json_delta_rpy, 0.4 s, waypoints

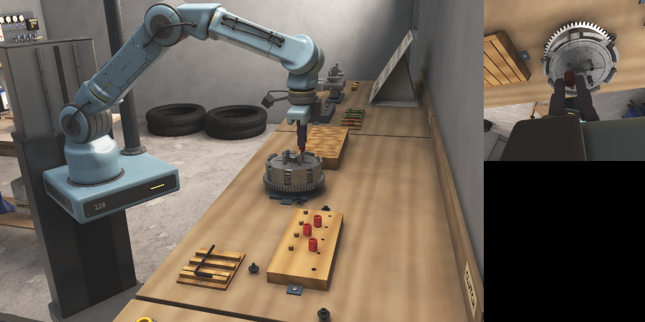R 598 322 125, 0 1 -100, 53 -85 -1, 15. Base. Camera 1305 -438 460, -73 59 -35, 64 77 -5

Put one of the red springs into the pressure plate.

{"arm": {"position": {"x": 0.0, "y": 0.1, "z": -10.5}, "grip": 0.08}}
